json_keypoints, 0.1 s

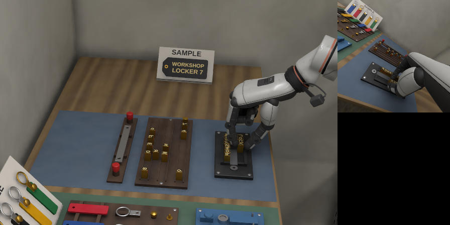R 459 -177 39, 15 5 -99, 96 23 16, 4, tips 22 48 176, 23 83 178, 9 64 89, -15 61 79, -31 59 72. Base. Camera 170 947 799, 34 -79 -51, -91 -41 3
{"arm": {"points": [440.8, -183.5, 157.1, 447.9, -179.7, 36.8, 470.6, -174.2, 40.6], "thumb": [21.9, 48.4, 176.3], "index": [22.9, 82.6, 178.2], "middle": [9.4, 64.1, 88.9], "ring": [-14.6, 60.9, 79.4], "little": [-31.3, 59.2, 72.5]}, "base": [0.0, 0.0, 0.000]}

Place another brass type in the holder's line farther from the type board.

{"arm": {"points": [440.8, -183.5, 156.3, 445.9, -180.1, 35.7, 472.6, -173.7, 40.2], "thumb": [22.0, 46.0, 176.4], "index": [21.9, 85.6, 178.1], "middle": [9.4, 64.0, 88.7], "ring": [-14.6, 60.7, 79.3], "little": [-30.6, 59.2, 72.6]}}
